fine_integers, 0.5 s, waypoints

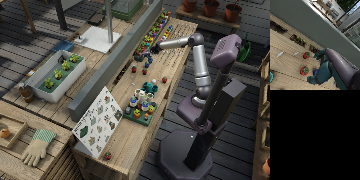R 676 -29 173, -1 0 -100, 95 30 -1, 69, tips 15 5 124, 23 89 125, 6 88 125, -10 40 66, -21 39 60. Base. Camera -344 1018 1461, 48 -44 -75, -65 -76 3
67576,-2864,17273,-18599,-25251,48,6859,1498,488,12436,2334,8855,12520,641,8840,12516,-971,4048,6580,-2142,3878,5956,0,0,0

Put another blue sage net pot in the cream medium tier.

74025,-12019,11395,-19083,-24904,36,6840,1507,427,12430,2331,8875,12519,635,8926,12514,-973,4046,6548,-2123,3871,5957,2,-10,0
